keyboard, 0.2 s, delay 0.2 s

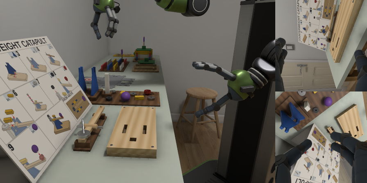R -129 38 825, 2 96 -30, 83 -18 -53, 36, tips 0 -27 146, 12 26 147, -12 26 147. L 178 181 565, -99 13 -2, 13 99 3, 126, tips 0 75 145, 12 -74 147, -12 -74 147. Base. Camera 1069, 0 31 95, 100 0 0

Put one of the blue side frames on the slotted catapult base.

R> a35 f20 w10 i4 q8 j1 x34 thumb 0 15 -6 index 0 -12 -4 middle 0 -12 -4 L> a3 f2 w3
